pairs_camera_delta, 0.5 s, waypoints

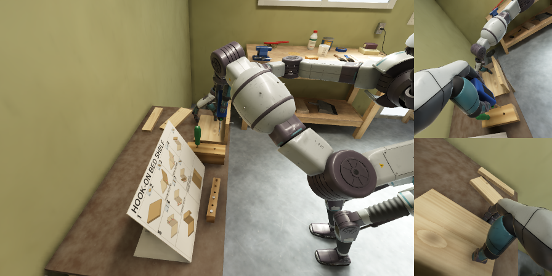R -5 -119 1270, 12 79 60, -98 2 17, 90, tips 21 3 153, 30 113 155, 5 113 154. L 63 -138 848, -6 78 62, 6 63 -78, 35, tips 21 -30 153, 31 -85 154, 6 -86 154. Base. Camera 727, 1 -78 -62

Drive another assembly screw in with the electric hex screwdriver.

R: position x=-1 y=+4 z=+5 rotation rx=+0.3 ry=-0.5 rz=+0.7 grip=-14 thumb thumb_x=+1 thumb_y=+10 thumb_z=+1 index index_x=+0 index_y=-1 index_z=+0 middle middle_x=+1 middle_y=-1 middle_z=+0 | L: position x=+49 y=-100 z=-28 rotation rx=+0.4 ry=-6.5 rz=+10.6 grip=-15 thumb thumb_x=+5 thumb_y=-45 thumb_z=-18 index index_x=-1 index_y=+30 index_z=-11 middle middle_x=+0 middle_y=+16 middle_z=-6 | base forward=+1 left=+0 turn_left=+0.0
